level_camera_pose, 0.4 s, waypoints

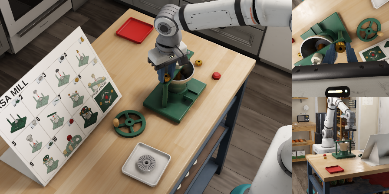R 60 938 867, -1 100 0, -85 -1 -53, 26. Base. Camera 1116, 0 77 64, 100 0 0
R515734467499600500415499447026 B500500500

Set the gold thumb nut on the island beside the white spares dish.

R515735467499600500492500400014
